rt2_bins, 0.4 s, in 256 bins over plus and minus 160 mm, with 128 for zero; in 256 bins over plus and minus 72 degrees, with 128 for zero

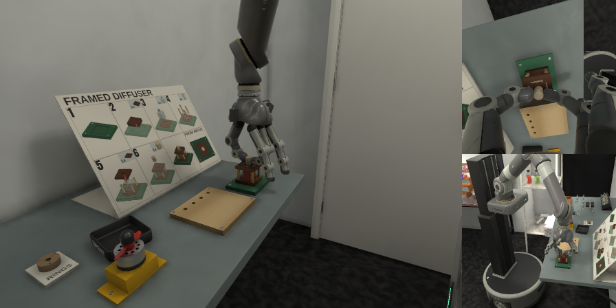R 593 -260 69, 0 0 -100, -100 4 0, 14, tips 0 -21 157, 30 96 176, 0 17 159, -30 94 176. Camera 179 242 306, 66 -68 -31, -73 -69 -2

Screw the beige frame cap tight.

0 128 128 128 128 128 128 219 128 125 128 128 130 127 128 130 128 128 130 127
